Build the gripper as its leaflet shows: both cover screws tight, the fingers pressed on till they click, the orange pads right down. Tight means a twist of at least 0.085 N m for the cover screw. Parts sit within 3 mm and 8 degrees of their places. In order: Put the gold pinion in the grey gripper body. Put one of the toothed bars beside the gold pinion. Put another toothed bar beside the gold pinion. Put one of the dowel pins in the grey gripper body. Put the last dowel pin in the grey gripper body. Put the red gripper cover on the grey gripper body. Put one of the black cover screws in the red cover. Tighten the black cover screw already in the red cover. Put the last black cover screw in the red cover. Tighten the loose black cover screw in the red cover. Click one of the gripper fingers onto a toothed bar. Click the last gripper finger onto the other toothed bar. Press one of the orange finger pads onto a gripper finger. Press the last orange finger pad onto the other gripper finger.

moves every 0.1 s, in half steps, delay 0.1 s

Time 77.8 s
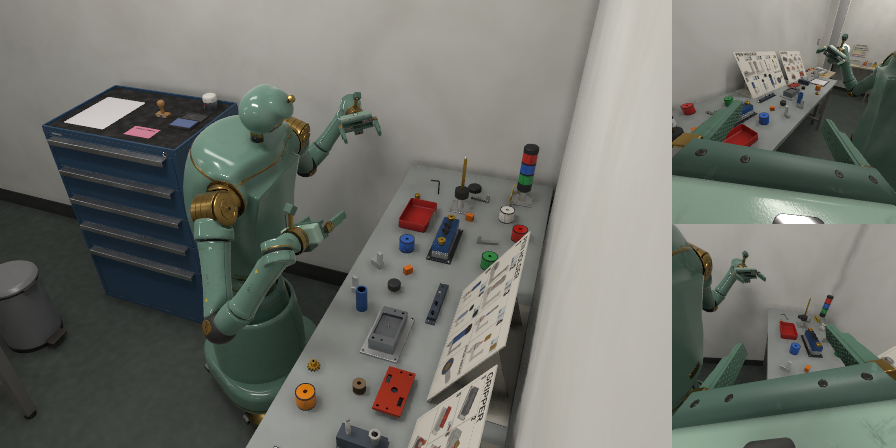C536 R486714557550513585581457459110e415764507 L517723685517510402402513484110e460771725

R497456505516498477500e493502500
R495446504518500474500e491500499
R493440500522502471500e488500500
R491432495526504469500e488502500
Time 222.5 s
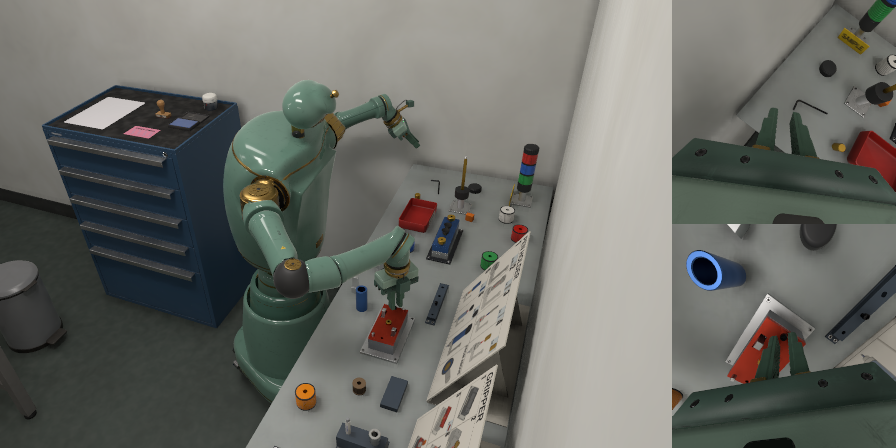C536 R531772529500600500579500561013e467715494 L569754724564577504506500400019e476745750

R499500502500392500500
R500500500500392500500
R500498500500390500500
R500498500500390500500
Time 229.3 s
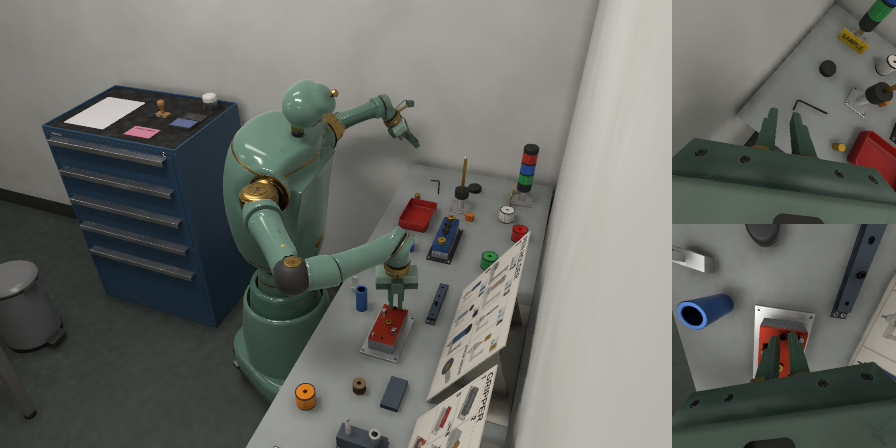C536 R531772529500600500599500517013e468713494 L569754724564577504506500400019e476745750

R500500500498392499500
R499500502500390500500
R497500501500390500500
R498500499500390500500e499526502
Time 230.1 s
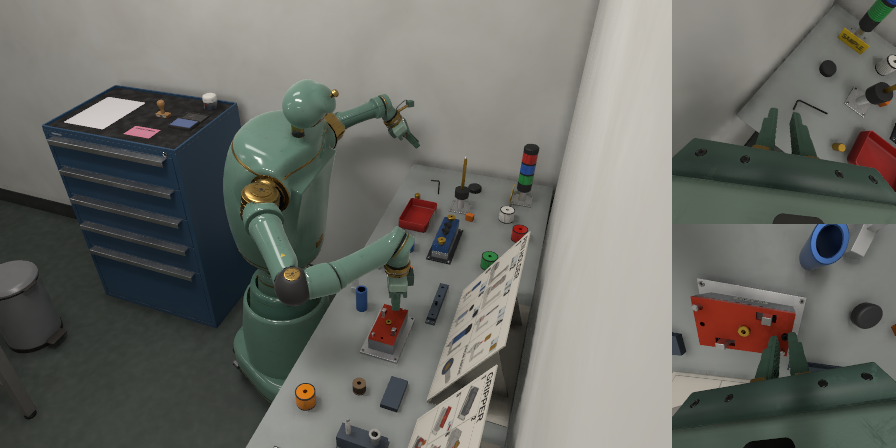C536 R531772529500600500479500598013e467721495 L569754724564577504506500400019e476745750

R497500501498390499500
R497500501499390497500
R500498500501390498500
R500498500500392500500
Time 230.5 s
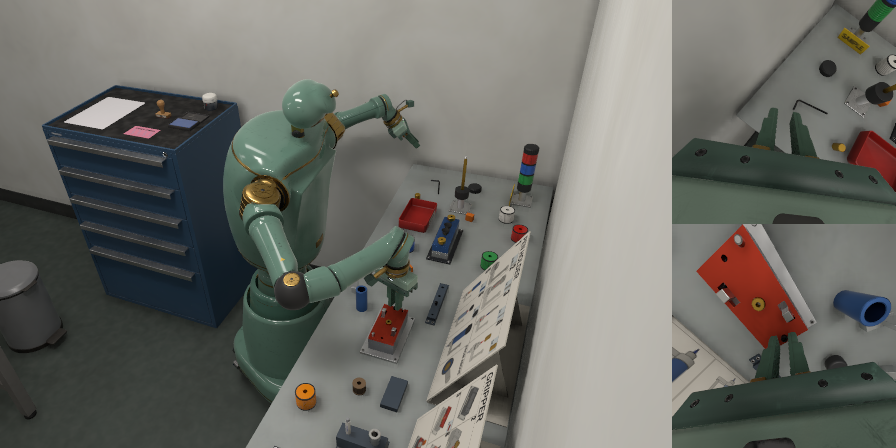C536 R531772529501600500421500561013e467724495 L569754724564577504506500400019e476745750

R500500500500392500500
R499500502500390500500e502530508
R497500501498390499500
R500500500498392499500
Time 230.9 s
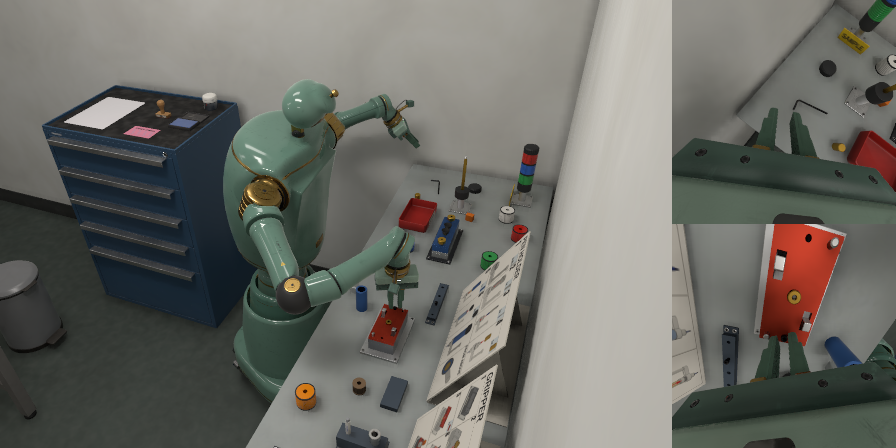C536 R531772529500600500403500475013e467730497 L569754724564577504506500400019e476745750

R500500500500392500500
R500500500500390500500
R498500499501390498500
R499498502501390498500e503530511
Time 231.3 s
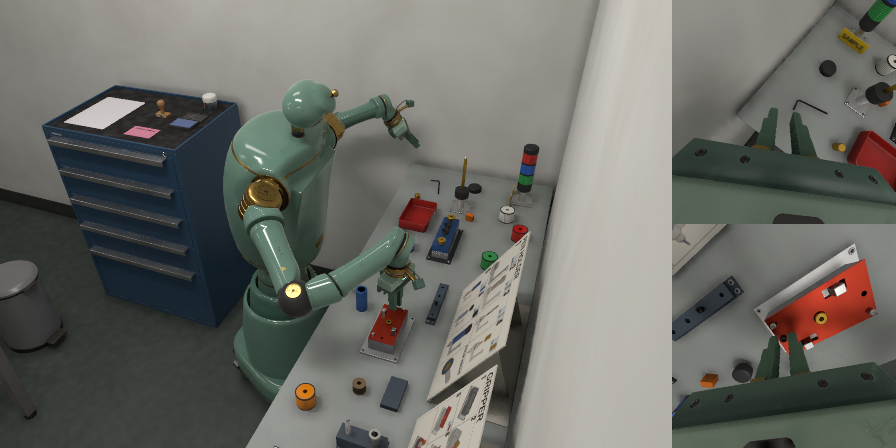C536 R531772529500600500451500413013e468735499 L569754724564577504506500400019e476745750

R499500502500392500500
R500500500500392500500
R500502500501398498500e500514507
R498510499500436500500
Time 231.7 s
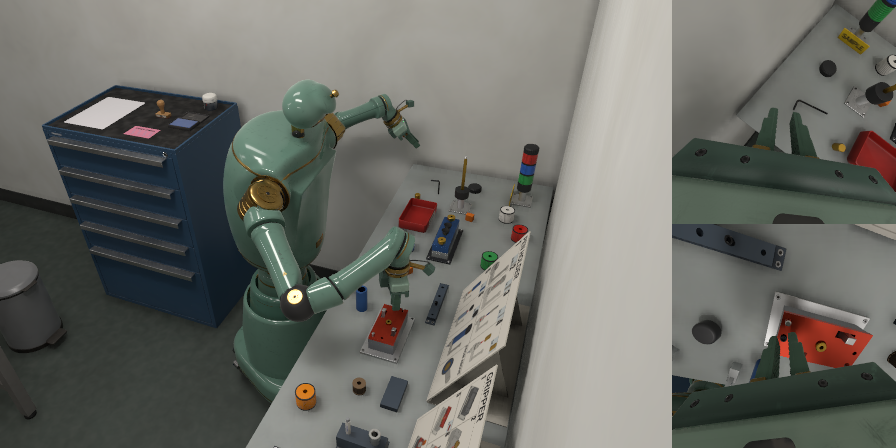C536 R531772529500600500527500404013e468740501 L569754724564577504506500400019e476745750

R497516501500476500500
R499512502
hold
hold
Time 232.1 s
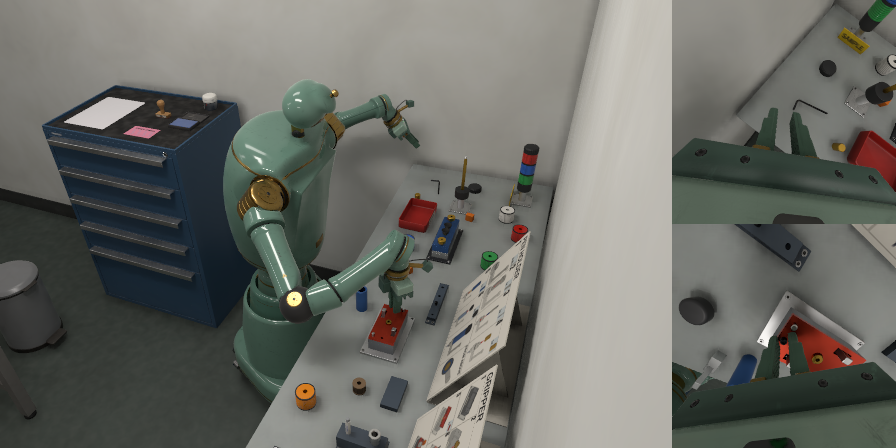C536 R531775529500600500537500407013e468742502 L569754724564577504506500400019e476745750

R500498500498500499487
hold
hold
hold
R498498499500508500500
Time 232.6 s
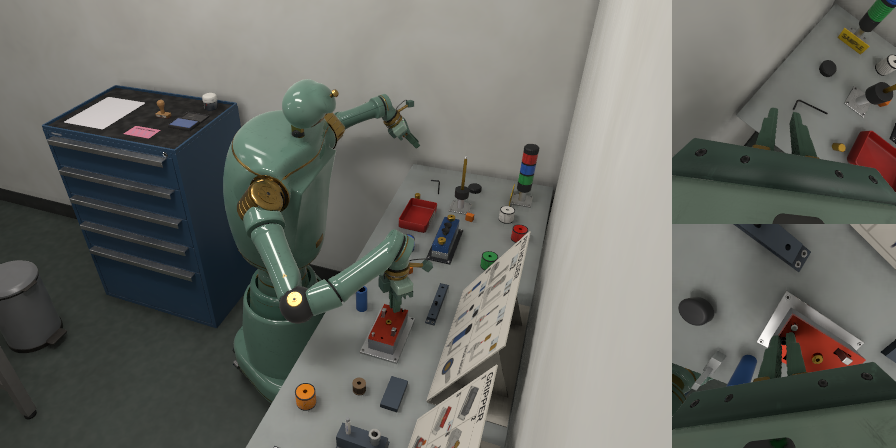C536 R531775529500600500538500407008e468742502 L569754724564577504506500400019e476745750

R500498500500542500500
R500498500500580500500
R501498498500600500500
R499498497500604500500e497478489
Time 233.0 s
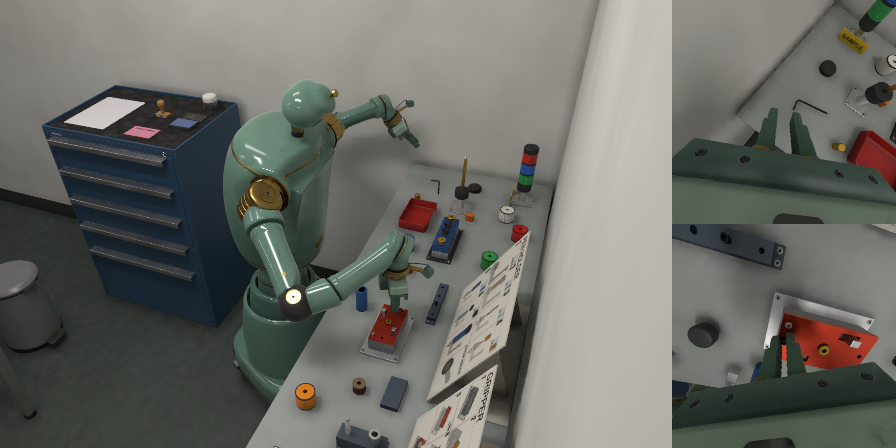C536 R531775529500600500489500401008e467738500 L569753724564577504506500400019e476745750

R499498497499604502500
R499498497499602502500
R501498498500604500500
R501498498500604500500
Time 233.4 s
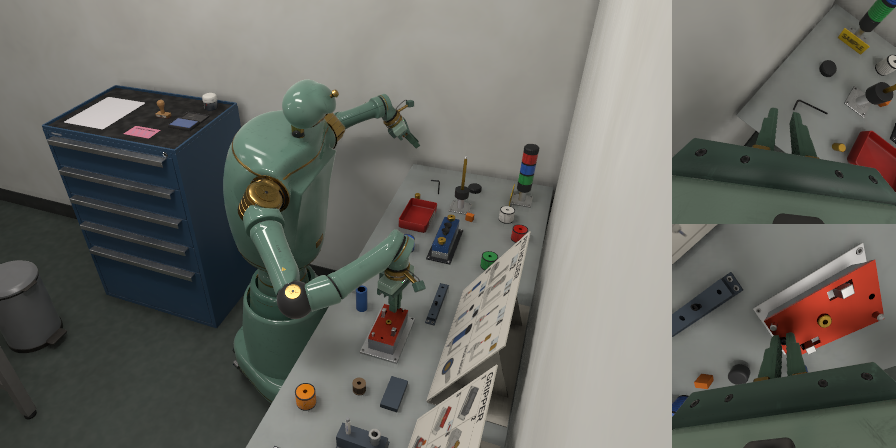C536 R531775529500600500424500435008e467733498 L569753725564577504506500400019e476745750

R499498497499604502500
R499498497499602502500
R499498497499604502500e500484496
R499498497499604502500
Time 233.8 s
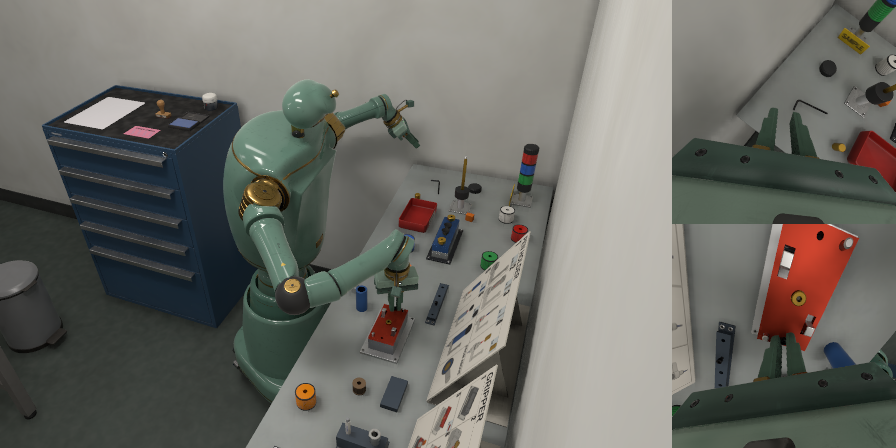C536 R531775529500600500400500506008e467729496 L569754725564577504506500400019e476745750

R499498497499604502500
R499498497497602501500
R499498497500604500500
R499498497500604500500
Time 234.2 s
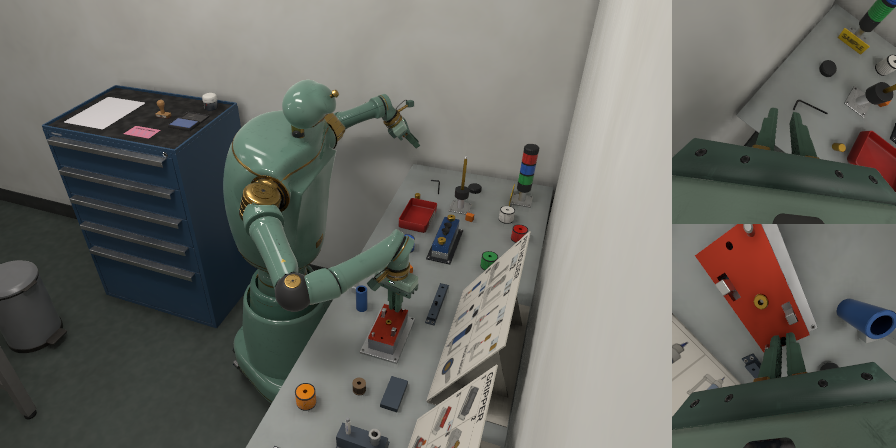C536 R531775529500600500425500566008e467726496 L569754725564577504506500400019e476745750

R499498497499604502500
R499498497499602502500
R499498497500602500500
R499498497500604500500
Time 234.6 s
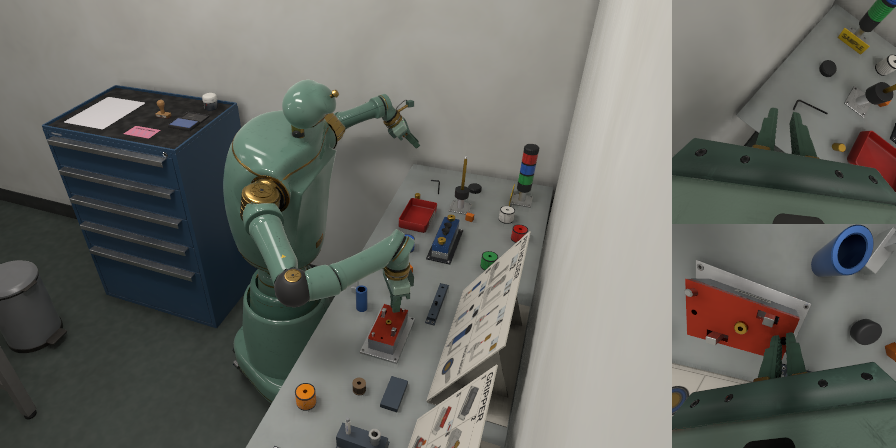C536 R531775529500600500501500600008e467721495 L569754724564577504506500400019e476745750

R499496497500604500500
R499498497500596500500
R499498497500562500500
hold
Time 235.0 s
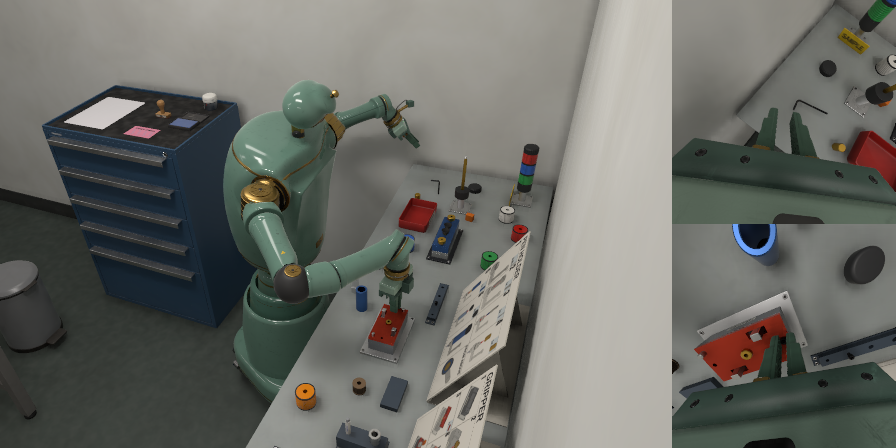C536 R531775529501600500560500580009e467717495 L569754724564577504506500400019e476745750

hold
hold
R498496499499540502500
R498496499499572502500
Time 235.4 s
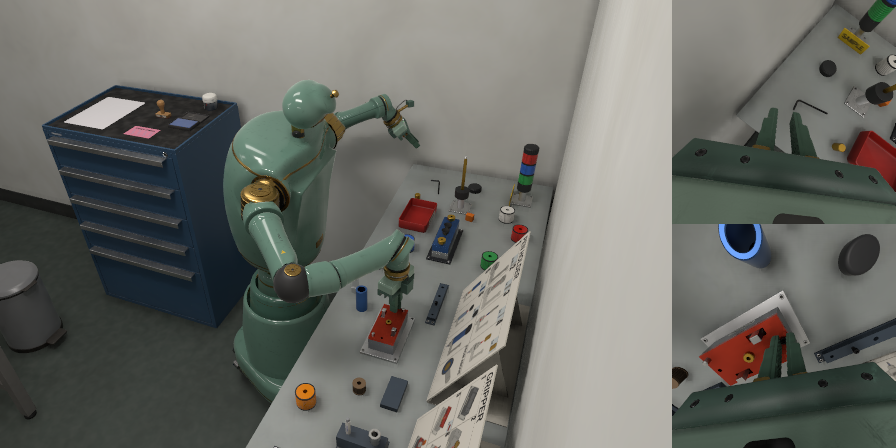C536 R531775529500600500564499577009e467717495 L569754724564577504506500400019e476745750

R498498499500554500500
R498498499500520500500
hold
hold
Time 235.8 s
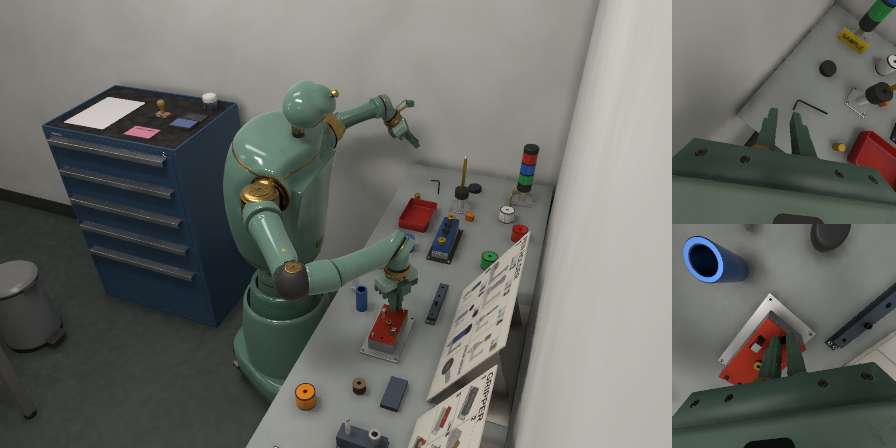C536 R531775529500600500585500553009e467716494 L569754724564577504506500400019e476745750

R500498500500538500500e500500500
R500498500500570500500
R499498502500554500500
R499498502500522500500
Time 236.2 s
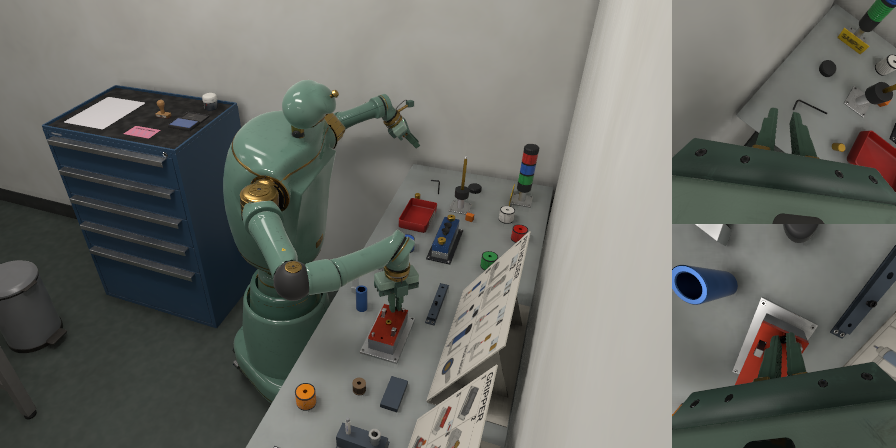C536 R531775528500600500597500524008e468715494 L569753724564577504506500400019e476745750

hold
hold
R499498502500538500500
R499498502500570500500
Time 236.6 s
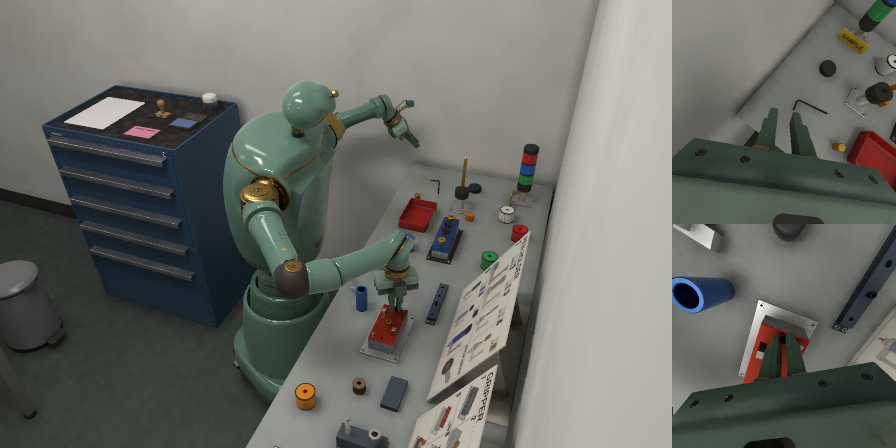C536 R531775529500600500599500510009e468714494 L569753724564577504506500400019e476745750

R500498500500554500500
R500498500500522500500
hold
hold
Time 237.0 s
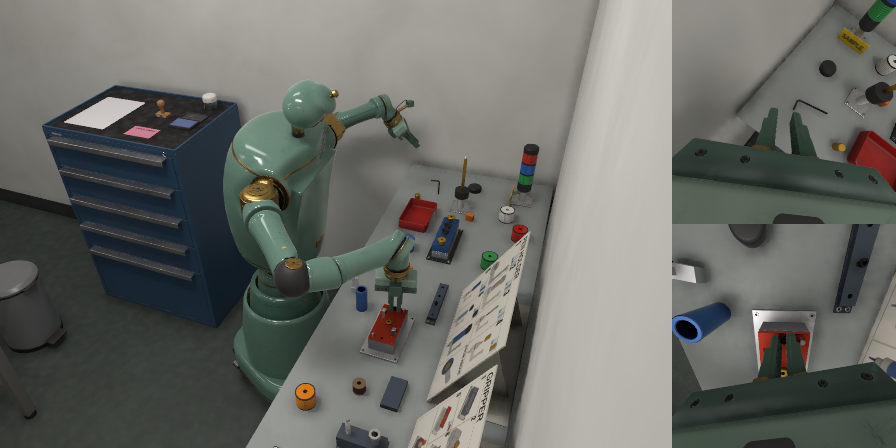C536 R531775529500600500599500486009e468713494 L569754724564577504506500400019e476745750

R502498501501500498514
R502498501501500498505
R500498500
hold
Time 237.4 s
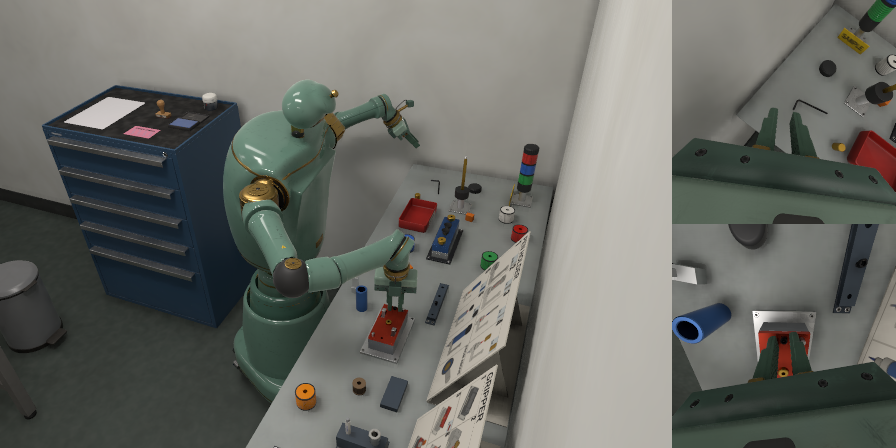C536 R531775529500600500599500485014e468713494 L569753724564577504506500400019e476745750

R498498499
R498486499
R500474500
R499466502
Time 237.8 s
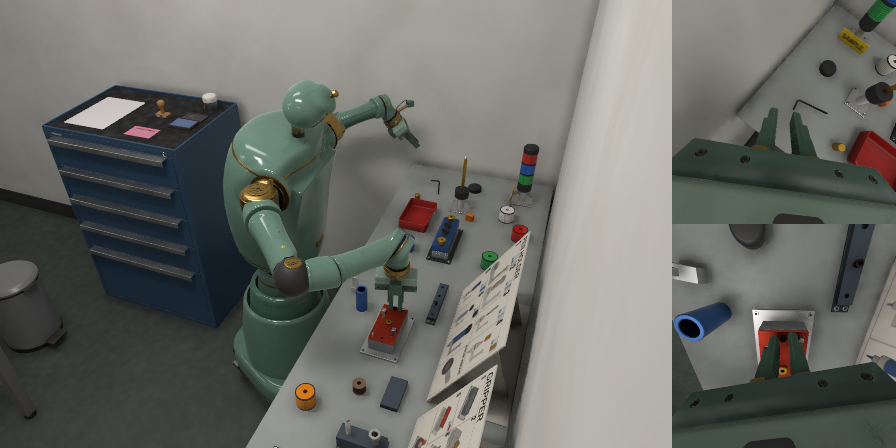C536 R531772529500600500599500486014e467712494 L569754724564577504506500400019e476745750

R499464502500492500500
R500476500500454500500
R500490500498412499500
R500500500500392500500
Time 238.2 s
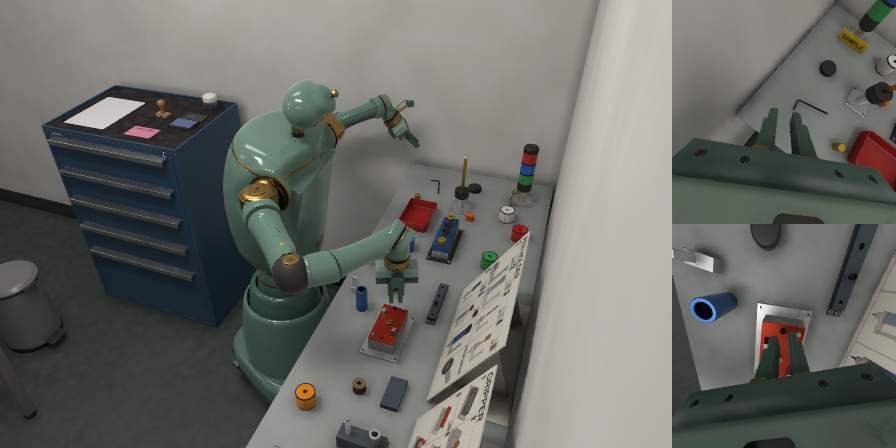C536 R531767529501600500598499518014e467711494 L569754724564577504506500400019e476745750

R498500499500388500500
R497500501500388500500
R499500502498388499500
R500500500498388499500
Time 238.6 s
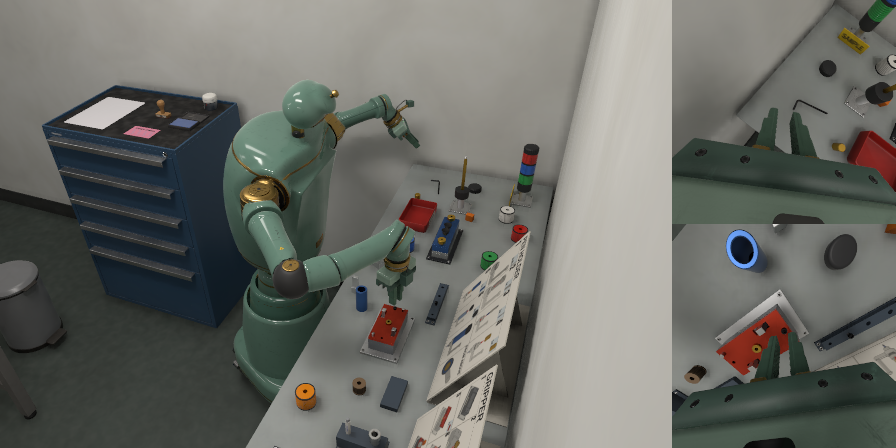C536 R531767529500600500553500585014e467715494 L569754724564577504506500400019e476745750

R500500500500386500500e501528503
R500500500500388500500
R498500499500388500500
R497500501500388500500
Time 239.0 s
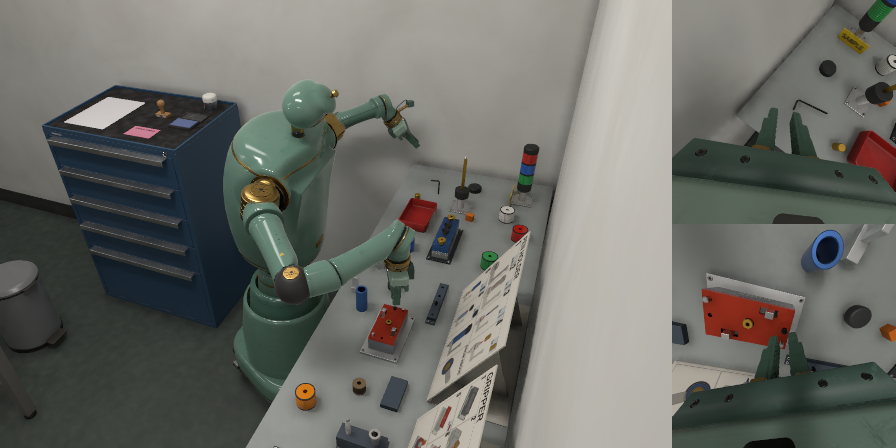C536 R531767529500600500484500599014e468719495 L569754724564577504506500400019e476745750

R499500502500388500500
R499500502498388499500
R500500500498388499500
R500498500500388500500e503530507
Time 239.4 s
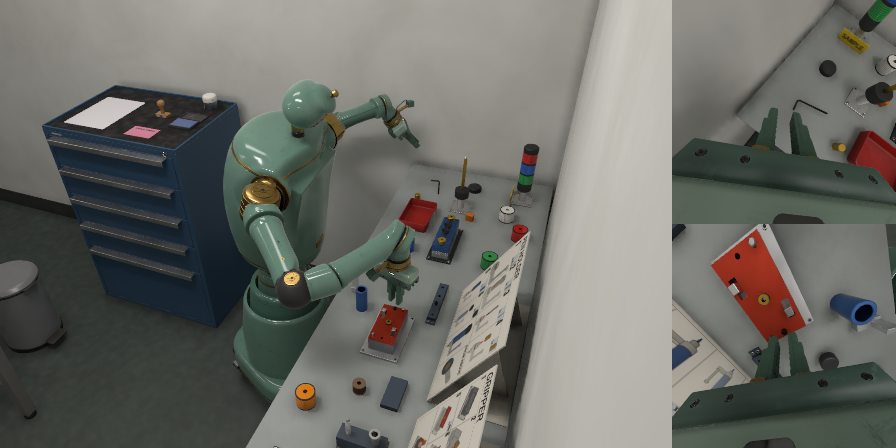C536 R531767529500600500416500555014e468723496 L569754724564577504506500400019e476745750

R498498499500388500500
R498500499501388498500
R499498502501396498518
R505486503500430500500
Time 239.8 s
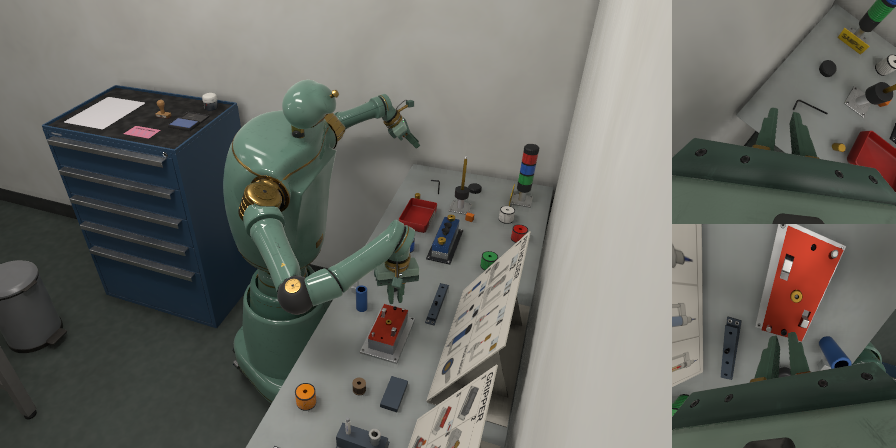C536 R531767529500600500406500467022e468730497 L569753724564577504506500400019e476745750

R513476506498466499500
R529478513500478500500
R545488518500472500500
R556496523500466500500
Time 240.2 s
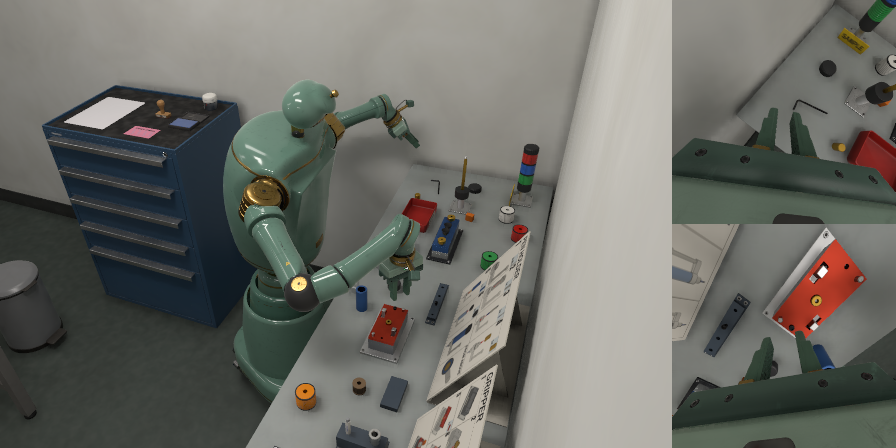C536 R537763531500600500416500445032e475729500 L569753724564577504506500400019e476745750

R558502524500464500500
R558504524499462497500
R558506524499462497500e549508539
R558508524499464497500e548504541
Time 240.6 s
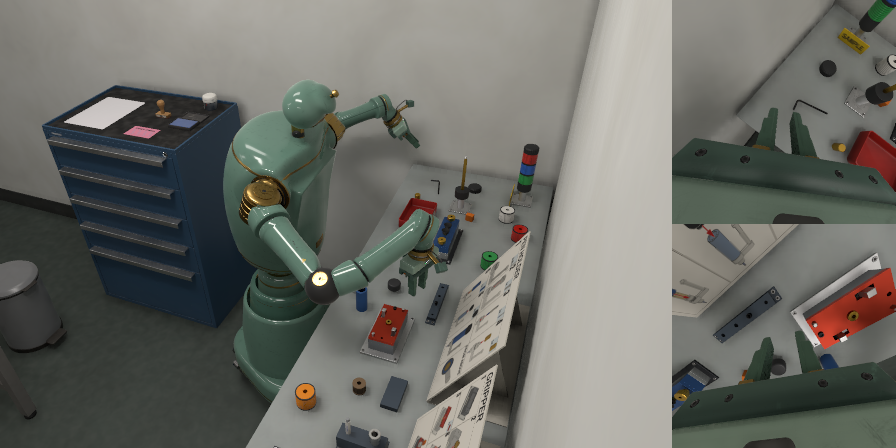C536 R550764536500600500434500424032e487731508 L569754724564577504506500400019e476745750

R558512524499464497500e546504540
R550528521501466498500
R542546516500470500500
R527554510498480499500
